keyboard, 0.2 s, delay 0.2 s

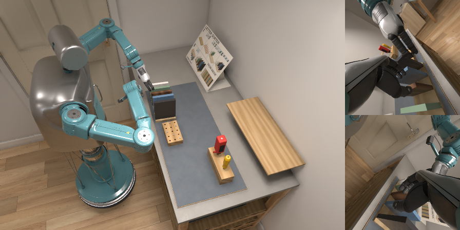R -182 1025 954, 27 96 5, -20 0 98, 36, tips 15 22 124, 21 72 125, 4 72 126. L -143 1025 1055, 26 96 10, -50 5 87, 36, tips 15 -21 124, 21 -72 126, 4 -72 125. Base. Camera 1219, 0 78 63, 100 0 0

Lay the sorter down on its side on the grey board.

R> d5 f15 s4 i1 l8 L> a8 f14 w18 i3 e3 l7
